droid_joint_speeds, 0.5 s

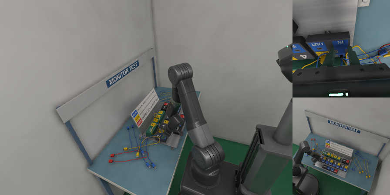R joints 42 42 112 82 19 -119, 392 -208 56, 49 0 -87, 0 100 1, 32. Torso joints 509. Base. Camera 67 501 920, 44 -73 -52, -89 -45 -13

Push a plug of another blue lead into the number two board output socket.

[-0.13, -0.36, 0.12, -0.89, 0.02, 1.06, 0.67, 0.000, 0.000, 0.000, 0.000]
